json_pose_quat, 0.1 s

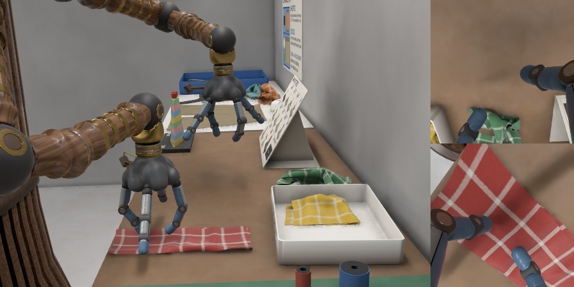R 376 -150 37, 0 0 -100, 100 1 0, 45, tips 0 -32 179, 146 0 157, 0 32 179, -146 0 158. L 540 247 164, 1 0 -100, -65 76 -1, 70, tips 0 45 179, 146 0 158, 0 -45 179, -146 0 157. Base. Camera 589 -1220 522, -6 97 -26, 100 5 -4
{"right": {"position": [0.376, -0.150, 0.037], "rotation": [0.001, 0.705, 0.709, 0.001], "gripper": 0.045, "thumb": [0.000, -0.032, 0.179], "index": [0.146, 0.000, 0.157], "middle": [0.000, 0.032, 0.179], "ring": [-0.146, 0.000, 0.158]}, "left": {"position": [0.540, 0.247, 0.164], "rotation": [0.002, -0.345, 0.938, -0.003], "gripper": 0.070, "thumb": [0.000, 0.045, 0.179], "index": [0.146, 0.000, 0.158], "middle": [0.000, -0.045, 0.179], "ring": [-0.146, 0.000, 0.157]}, "base": [0.000, 0.000, 0.000]}

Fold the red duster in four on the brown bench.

{"right": {"position": [0.397, -0.150, 0.038], "rotation": [0.002, 0.705, 0.709, 0.003], "thumb": [0.000, -0.033, 0.179], "ring": [-0.145, 0.000, 0.158]}}
